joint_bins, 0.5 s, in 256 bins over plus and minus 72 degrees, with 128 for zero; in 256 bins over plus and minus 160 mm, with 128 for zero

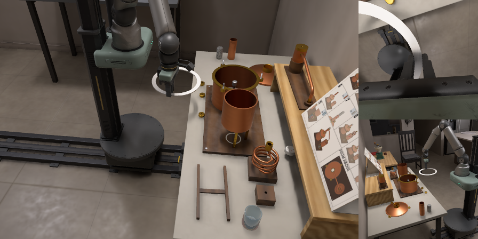R joints 50 28 -5 117 5 36 -49, 299 -361 863, 0 2 -100, -19 -98 -2, 16. Torso joints 490. Base. Camera 431 -1342 1596, -7 74 -67, 99 10 1

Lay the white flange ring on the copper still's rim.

109 129 132 104 124 151 144 0 128 128 128 128
